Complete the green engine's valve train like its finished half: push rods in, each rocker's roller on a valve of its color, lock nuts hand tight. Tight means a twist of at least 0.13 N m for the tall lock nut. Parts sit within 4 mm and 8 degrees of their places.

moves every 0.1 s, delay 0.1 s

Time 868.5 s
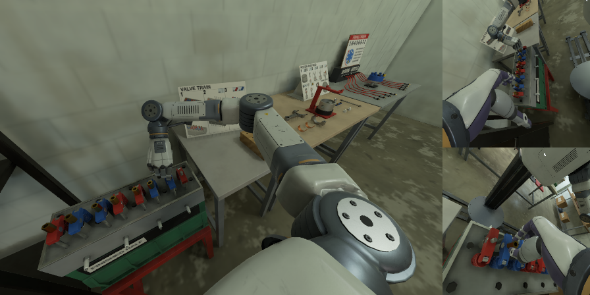C541 R453606336492600497530499405006t515532624i516559625m507545563r490543557l478542551e526552352 L390557252500600500451500413096t515512623i521394624m504394625r487393622l472396602e374567176 E460540

R498501499504502490500
R499501500502511493500
R499501500501522498500t501508498i501492498e514498503
R500501500500536500500t501507498i501493498
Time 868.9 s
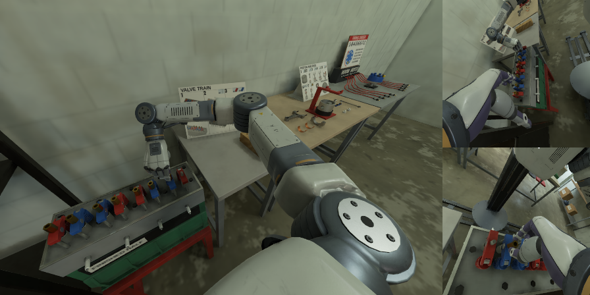C541 R453606336500600500515500401006t515531624i516559625m507545563r490543557l478542551e525550352 L390557252500600500451500413096t515512623i521394624m504394625r487393622l472396602e375567176 E460540

R500501500500547500500t501508498i501492498e544495505
R500501500500552500500t502510497i501490497m500500499
R500500501500552500500t503512497i502489496l500500499
R500501501500552501500t503514496i502487495e543488498
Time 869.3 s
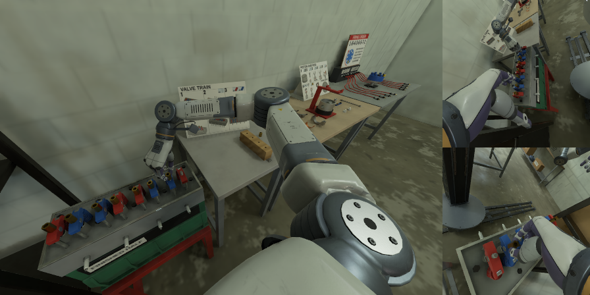C541 R453605336501600500445501416005t514531624i516559625m507545563r490543556l478542551e543547354 L390556252500600500451500413096t515512623i521394624m504394625r487393622l472396602e374567176 E460540

R500501501500550501500t503516495i502485494
R500500500500544501500e526475494
R500500500500538501500
R500500500500534501500e508472493
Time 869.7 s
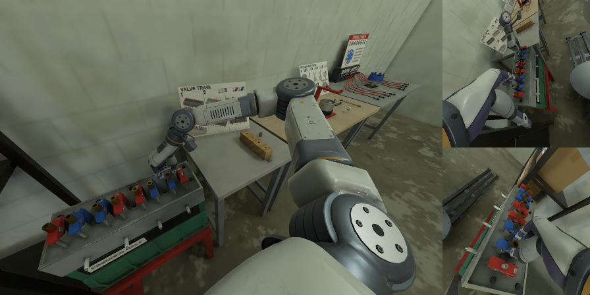C541 R453605336500600500404500472005t514532624i516558625m507545563r490543556l478542551e554538352 L390556252500600500451500413096t515512623i521394624m504394625r487393622l472396602e374567176 E460540

R500500500500533501500e503477494
R501501500500532500500t503514495i502487495e500488497
R501501500500532499500t504516495i503485495
R500501500500534499500t504515495
